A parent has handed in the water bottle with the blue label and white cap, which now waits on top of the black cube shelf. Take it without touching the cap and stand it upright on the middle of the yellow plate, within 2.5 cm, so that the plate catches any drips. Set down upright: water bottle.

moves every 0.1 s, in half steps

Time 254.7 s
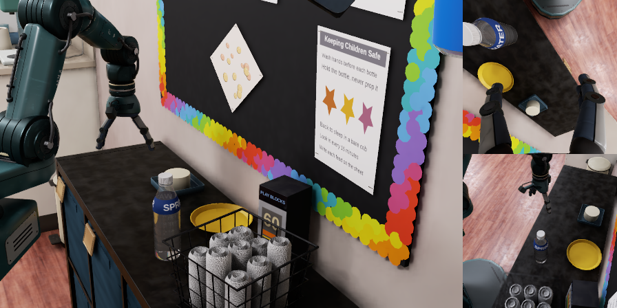C521 R441607556500600500401500512106t500437622i510562623m490562623e420525508

R500498497t500501500i500499500m500499500
R500500497499498498500t500505500i500495500m500495500
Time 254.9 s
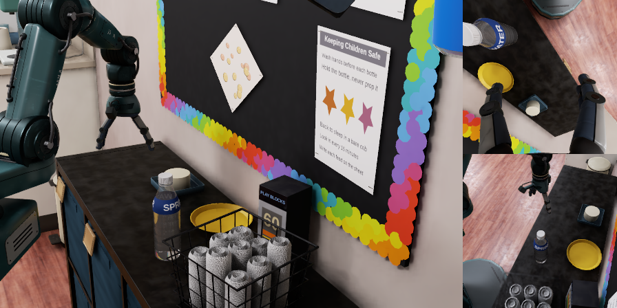C521 R442607556500600500401500512106t500437622i510562623m490562623e420525508

R500504497495494497500
R500508497488488495500t500504500i500496500m500496500
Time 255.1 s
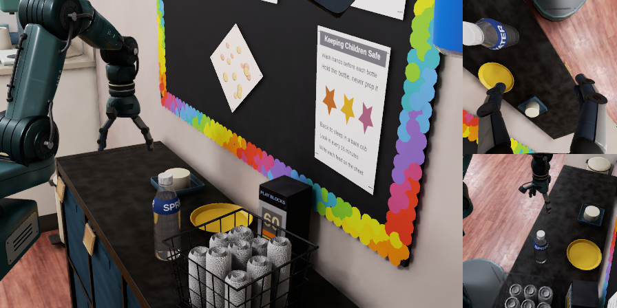C521 R442607555502600497400502508102t500441623i510558624m490558624e420525509

R500510497483484493500t500504500i500497500m500497500
R500514497481482490500t500507502i500495501m500495501
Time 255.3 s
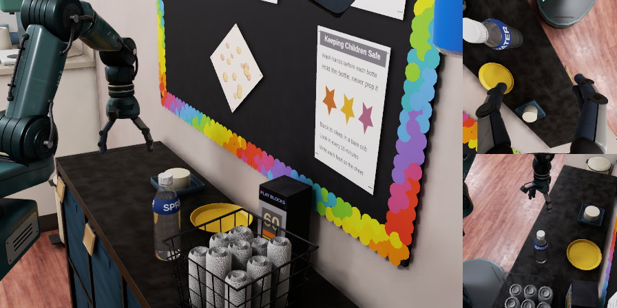C521 R442609555505599490400505502098t500443623i510556624m490556624e420527512

R497518497478478490500t500502500i500498500m500498500
R496518498477476488500t500507501i500494501m500494501
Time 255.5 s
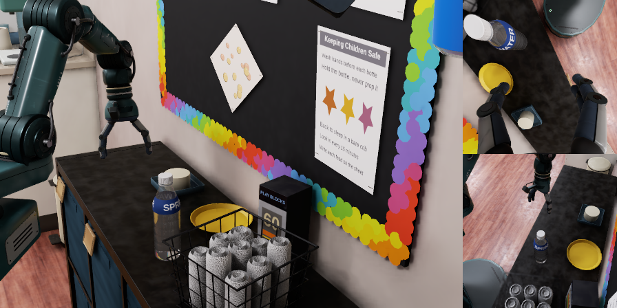C521 R442611555510598482401509492093t500446623i510554624m490554624e419529516

R496518498477478488500t500517502i500486502m500486502
R496520498475478490500t500502500i500498500m500498500
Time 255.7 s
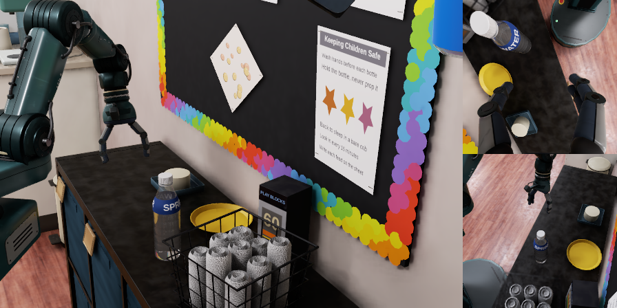C521 R441613555516595474402512483077t500455625i510547625m490547625e418531520

R496522498475478490500t500493498i500505498m500505498
R496522498477478488500i500509498m500509498
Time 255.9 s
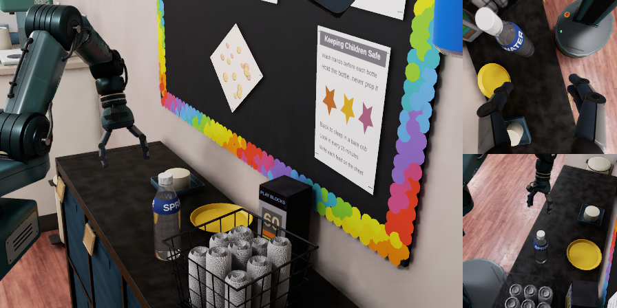C521 R441615555521593468404513476083t500451624i510549625m490549625e416534524

R494522500475478487500
R494522500475478487500
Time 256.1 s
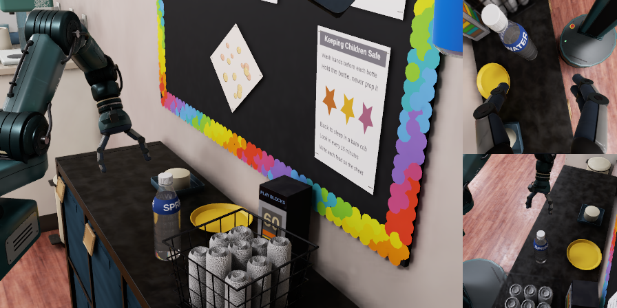C521 R441618555530587460408515464095t500445622i510554623m490554623e414537529

R496522498475480487500
R499522498475480487500
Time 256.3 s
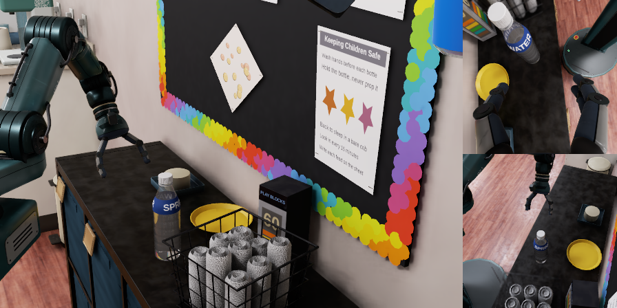C521 R440621555538581455412516455095t500445622i510555623m490555623e412540533

R500522497475480487500
R499522496475480487500
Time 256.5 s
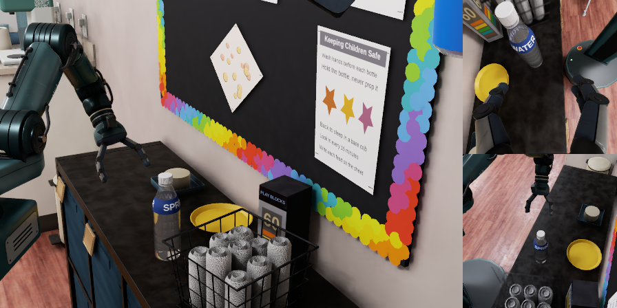C521 R440623555545574450417515447095t500445622i510555623m490555623e410544537

R499522496475480487500
R500524494475482487500
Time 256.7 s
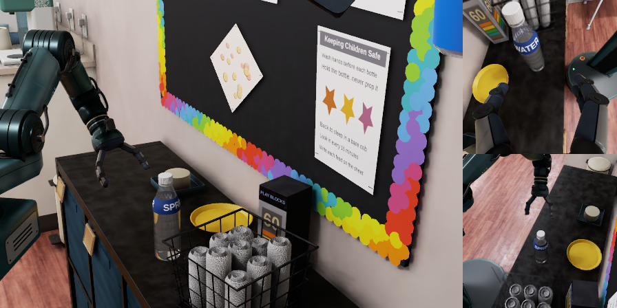C521 R440626554553567447422514440095t500445622i510555623m490555623e407548540

R503524492474482485500
R506524492474482485500
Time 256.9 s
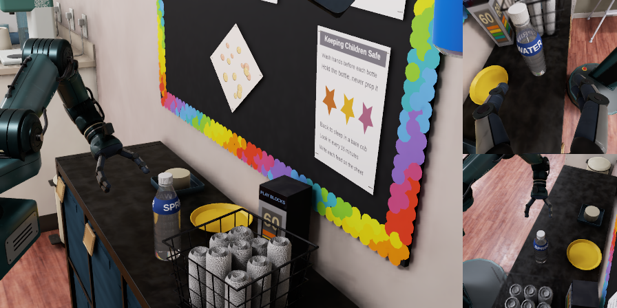C521 R441628554560558445427512433095t500445622i510555623m490555623e405553543

R508524491474484485500
R511522488474484485500
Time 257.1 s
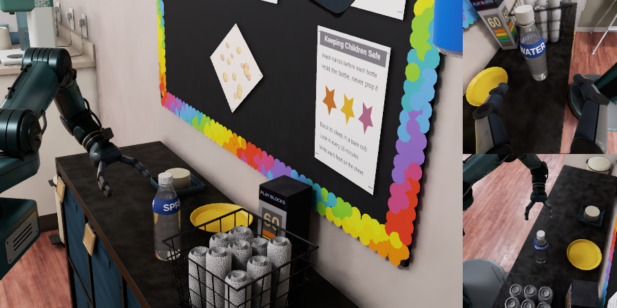C521 R442631553566548443431509428095t500445622i510555623m490555623e403559546

R512522487474486485500
R514522485476488484500
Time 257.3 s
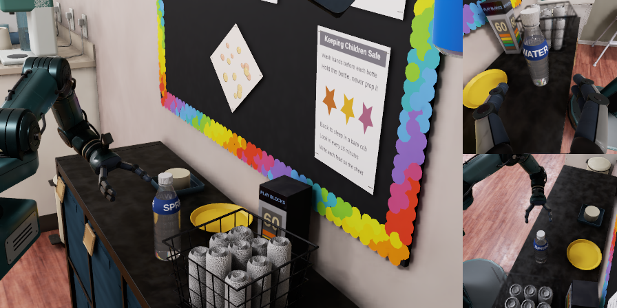C521 R443632552571541442435506424095t500445622i510555623m490555623e402564548

R517520486478490487500
R514514488484492490500
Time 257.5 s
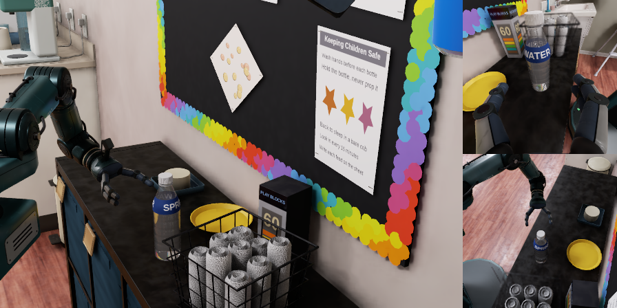C521 R445635550575531442439502421095t500445622i510555623m490555623e401570549

R512510490488494492500
hold
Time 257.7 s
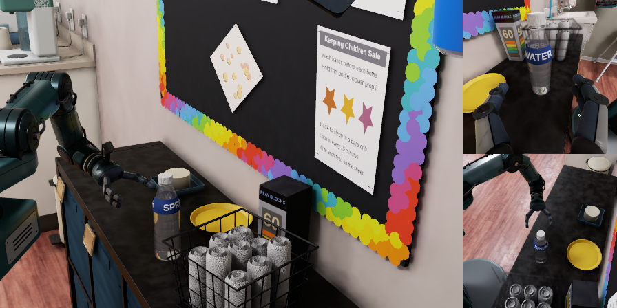C521 R446636549577526442440500420095t500445622i510555623m490555623e401573549

R503500495
R502500496500500500500
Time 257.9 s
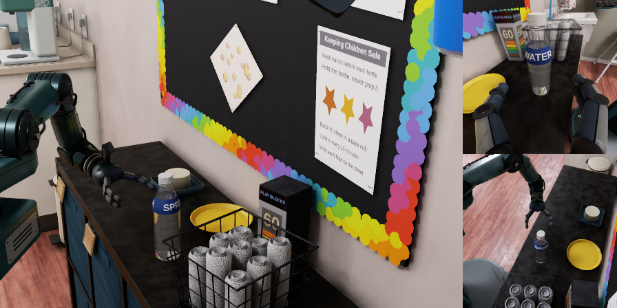C521 R446636549577526442440500420095t500445622i510555623m490555623e401573549

hold
Rt500501500i500499500m500499500
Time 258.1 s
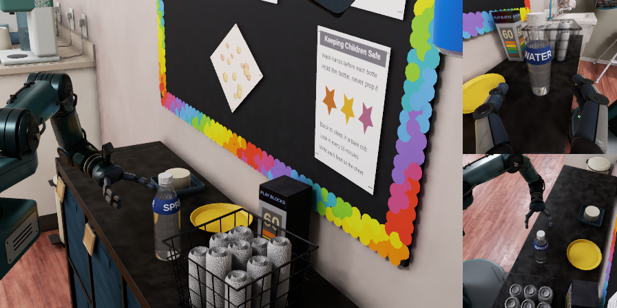C521 R446636549577526442440500420095t500445622i510555623m490555623e401574549

R509500492t500507500i500495500m500495500
R521504482t500506500
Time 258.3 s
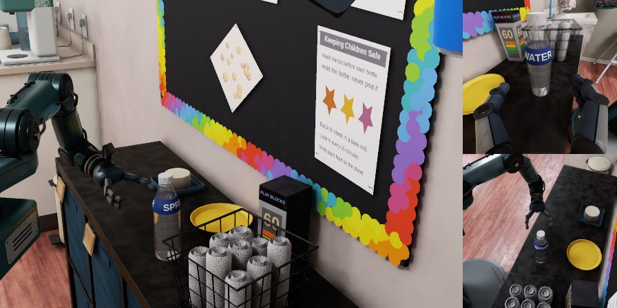C521 R448636548577526442440500420089t500448622i510552623m490552623e402573549

R536508471t500504500i500496500m500496500
R548512464i500495500m500495500
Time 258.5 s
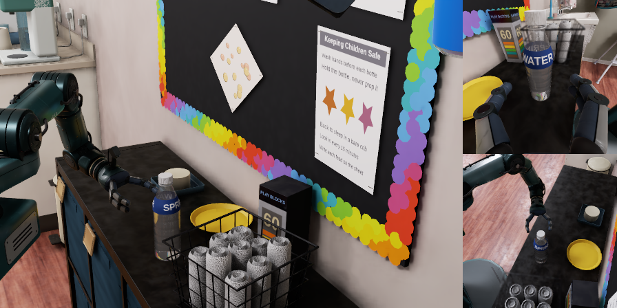C521 R452637545577526442440500420085t500450622i510550623m490550623e405573549

R554514459t500501500i500495500m500495500
R553514457t500502500i500495500m500495500
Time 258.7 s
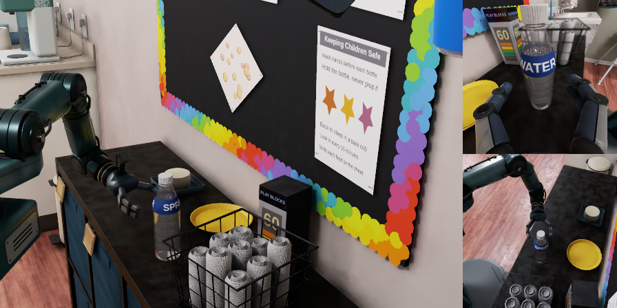C521 R458639541577526442440500420081t500451622i510546623m490546623e409573548

R545514464t500503500i500495500m500495500
R536512471t500503500i500495500m500495500
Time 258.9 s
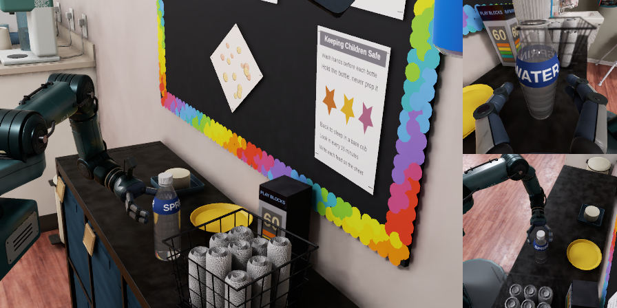C521 R463641537577526442440500420077t500453622i510544623m490544623e414573547

R526506481t500503500i500495500m500495500
R515504487t500503500i500495500m500495500
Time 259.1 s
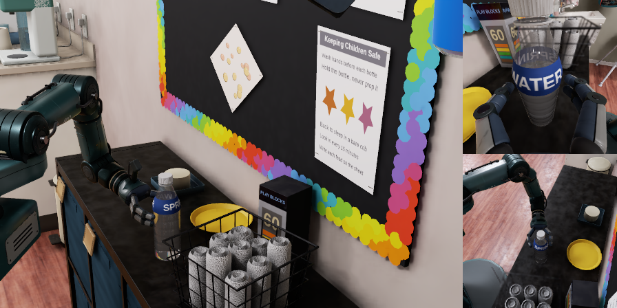C521 R465642535577526442440500420072t500454622i510541623m490541623e416574546

R509502492t500504500i500495500m500495500
Rt500504500i500495500m500495500
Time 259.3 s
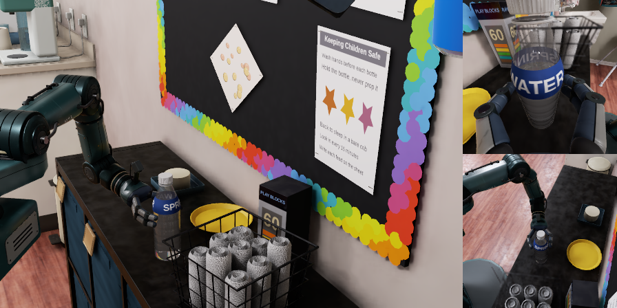C521 R466642535577526442440500420067t500456622i510538623m490538623e417574546

Rt500504500i500495500m500495500
Rt500504500i500495500m500495500
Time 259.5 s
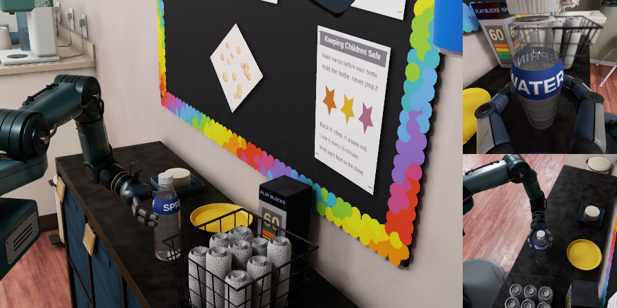C521 R466642535577526442440500420063t500459622i510536623m490536623e417574546

Rt500504500i500495500m500495500
Rt500504500i500500499m500495500
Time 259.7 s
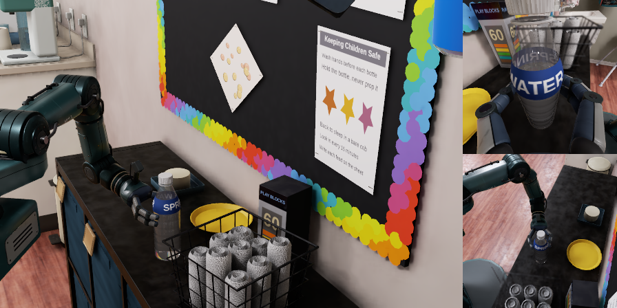C521 R466642535577526442440500420060t500460622i510535623m490534623e417574546

Rt500502500i500498500m500498500
Rt500507500i500494500m500495500
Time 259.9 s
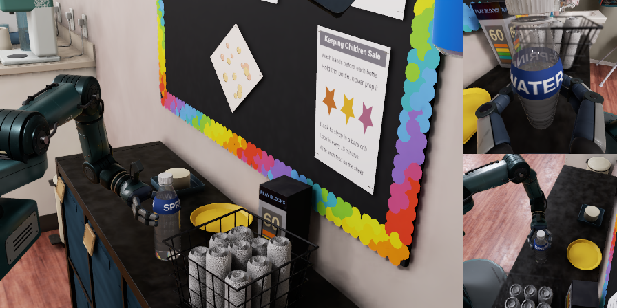C521 R466642535577526442440500420060t500460622i510535623m490534623e417574546

Rt500512499i500490499m500491499
Rt500513499i500490499m500490499
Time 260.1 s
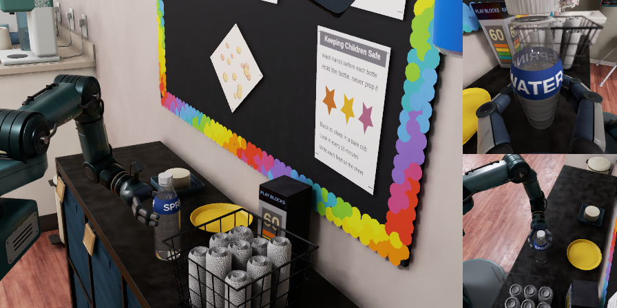C521 R466642535577526442440500420057t500461622i510534623m490533623e417574546

Rt500514498i500488498m500488498
hold
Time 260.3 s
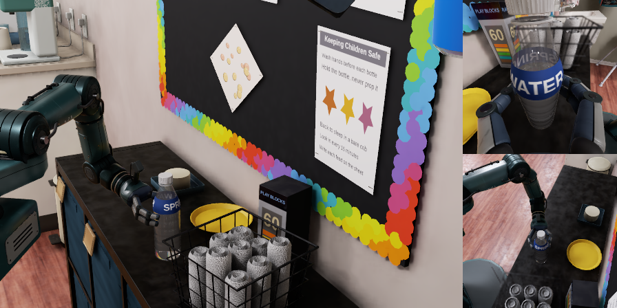C521 R466642535577526442440500420057t500462622i510533623m490533623e417574546

Rt500514499
hold
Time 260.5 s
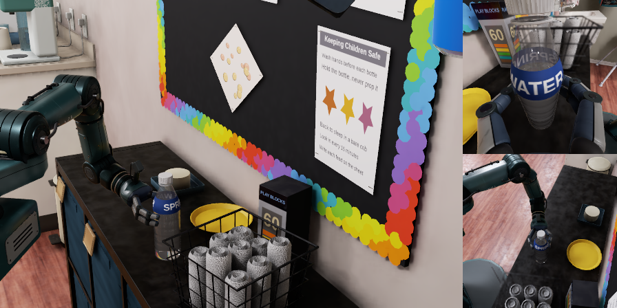C521 R466642535577526442440500420056t500462622i510533623m490533623e417574546

hold
R499498496
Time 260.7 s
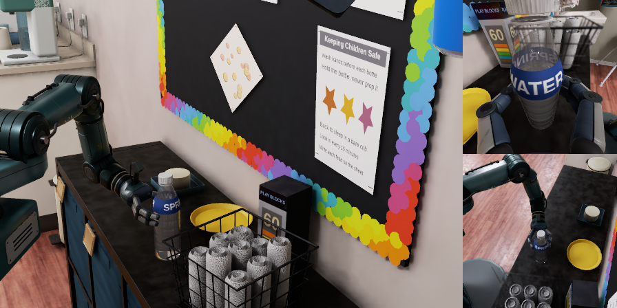C521 R466642535577526442440500420056t500462622i510533623m490532623e417574546

hold
hold
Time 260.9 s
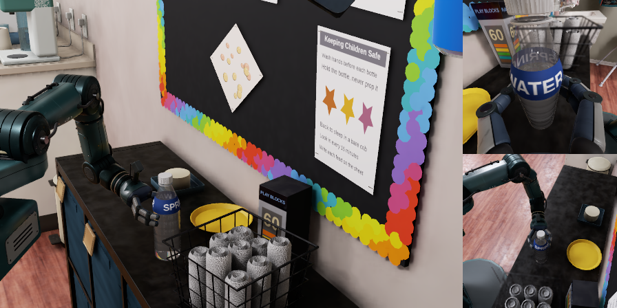C521 R466642534577526442440500420056t500462622i510533623m490532623e417574546

R499496498
R501484502
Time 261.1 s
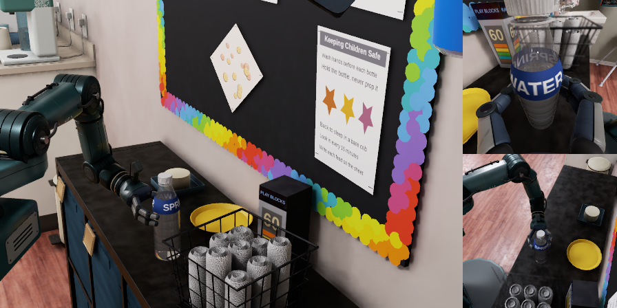C521 R466642534577526442440500420056t500462622i510533623m490532623e417573545

R507472508500496500500
R517462520500490500500
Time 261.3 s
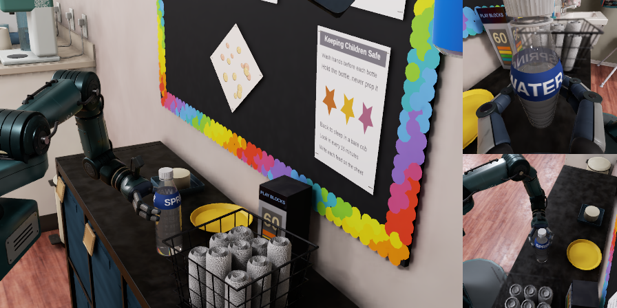C521 R467638536579526444442500419056t500462622i510533623m490532623e417571545

R530454538500482500500
R544458557500474500500
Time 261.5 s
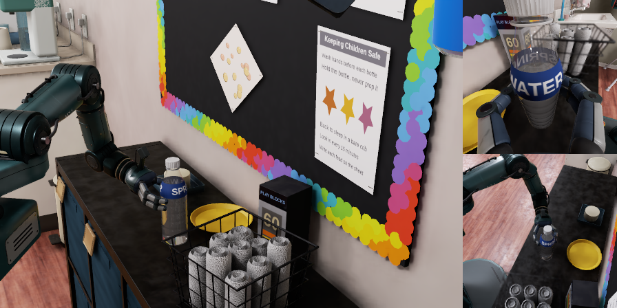C521 R470634540581527448446500416056t500462622i510533623m490532623e418567544

R556468571500468500500
R559478578500464497500
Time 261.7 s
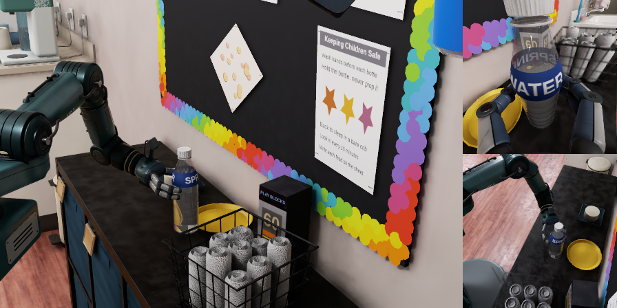C521 R478630550588527461460500408056t500462622i510533623m490532623e420566543

R561486580500464497500
R562496578500464500500
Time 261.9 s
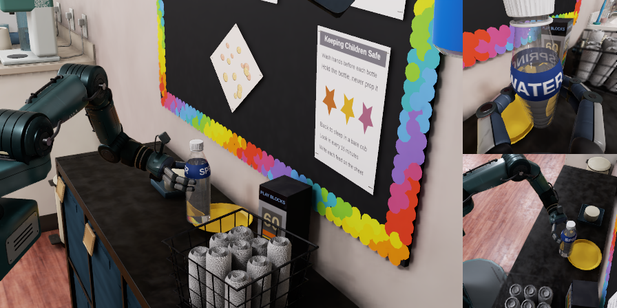C521 R485630559593526473472500404056t500462622i510533623m490532623e422567543

R561504577500462500500
R552510566502468499500
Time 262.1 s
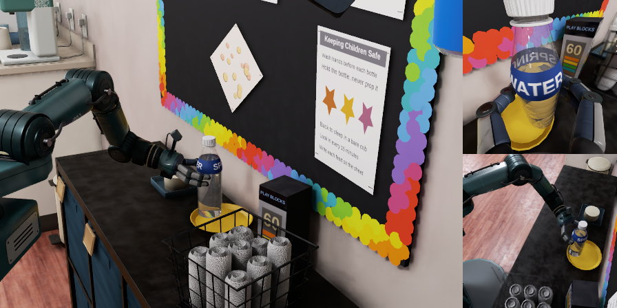C521 R491631568596526486485499401056t500462622i510533623m490532623e425570542

R540514553502474499500
R526518536501482502500
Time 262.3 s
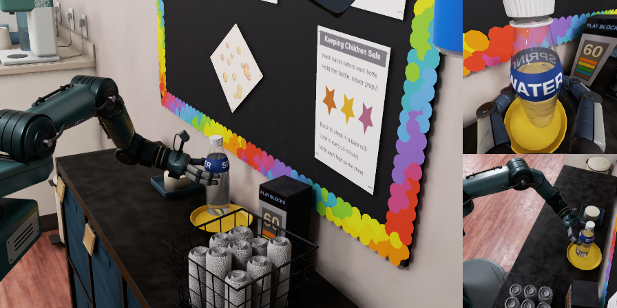C521 R495632573596526492492500400056t500462622i510533623m490532623e427573542

R514518519501490502500
R505510506502494499500
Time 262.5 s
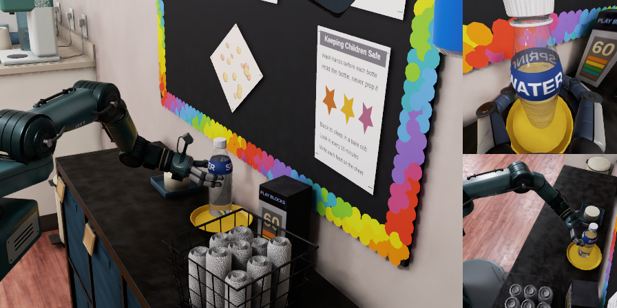C521 R497635575596526496496500400056t500462622i510533623m490532623e428576541

hold
hold
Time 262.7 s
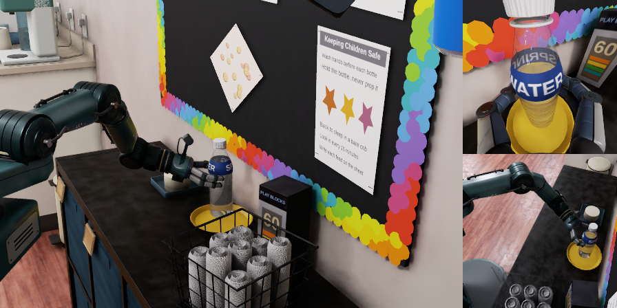C521 R497635575597526497497500400056t500462622i510533623m490532623e429577541

hold
hold
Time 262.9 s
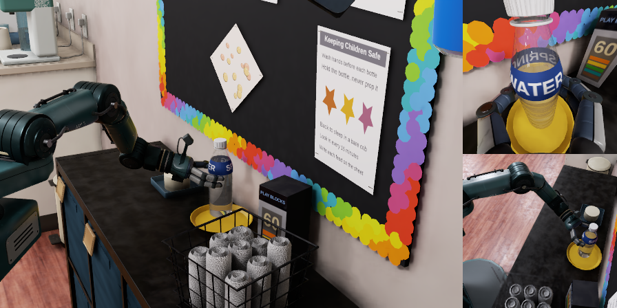C521 R497635575597526497497500400056t500462622i510533623m490532623e429577541

R499512498
R499526498
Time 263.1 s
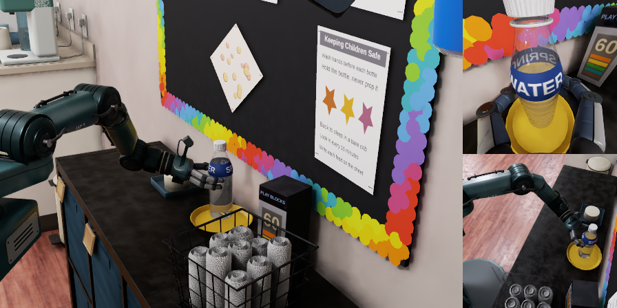C521 R497637575597526497497500400056t500462622i510533623m490532623e429578541

R499522498
R499512498
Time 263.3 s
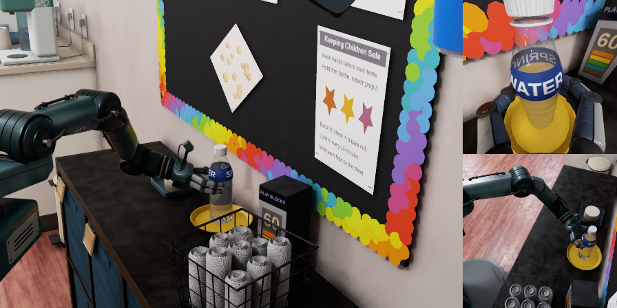C521 R497640575597526497497500400056t500462622i510533623m490532623e429581541

R497504497
hold
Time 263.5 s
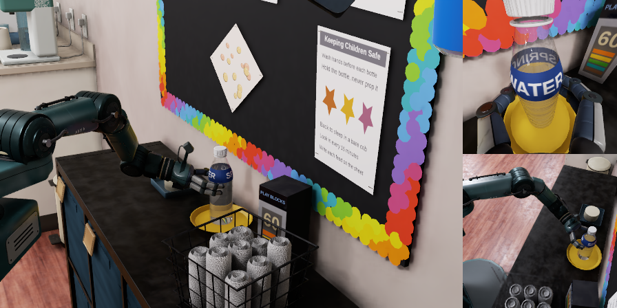C521 R497641575597526497497500400056t500462622i510533623m490532623e429582541

hold
hold
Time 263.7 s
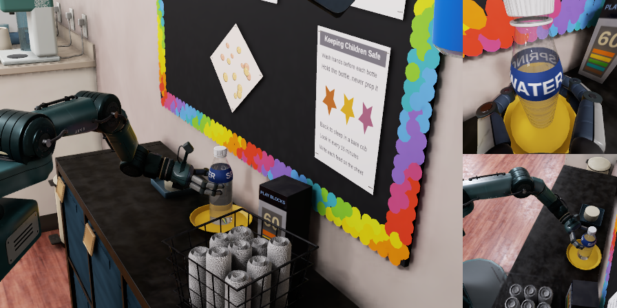C521 R497641575597526497497500400056t500462622i510533623m490532623e429582541

R499500498t500511499i500492499m500492499
Rt500504500i500497500m500497500
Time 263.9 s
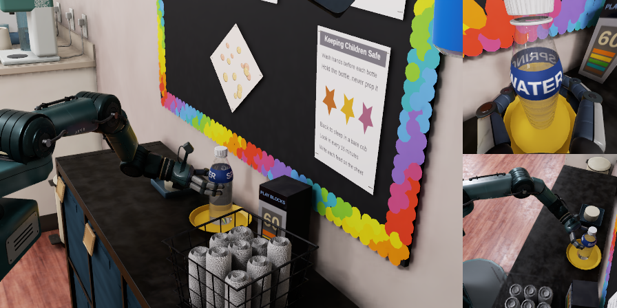C521 R497641575597526497497500400056t500462622i510533623m490532623e429582541

Rt500499500i500501500m500501500
Rt500498500i500502500m500502500
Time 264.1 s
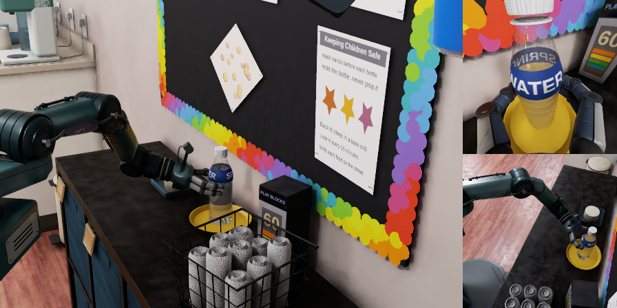C521 R497641575597526497497500400059t500460622i510534623m490534623e428583541

Rt500497500i500503500m500503500
R496498498t500496500i500504500m500504500
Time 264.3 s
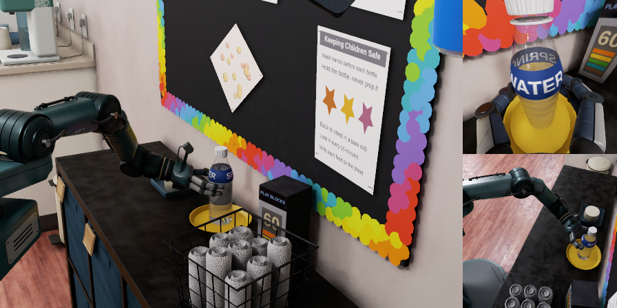C521 R497641575597526497497500400062t500458622i510536623m490535623e428583541

R487496498t500489500i500513500m500514500
R475492498t500484500i500519500m500519500
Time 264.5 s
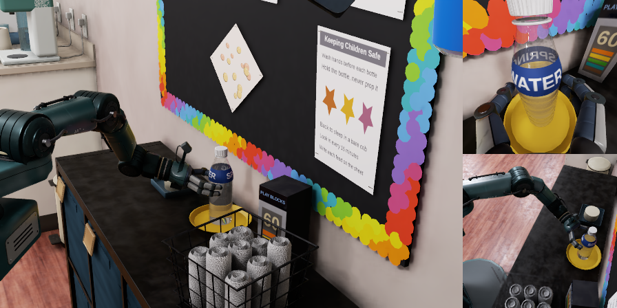C521 R495640576597526497497500400075t500453622i510542623m490542624e428582542

R455486499t500488500i500517500m500517500
R439480500
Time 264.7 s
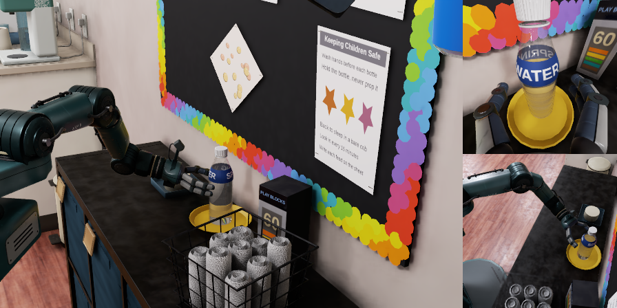C521 R491639576597526497497500400093t500445622i510552624m490552624e425579543

R431478499t500498500
R433480499
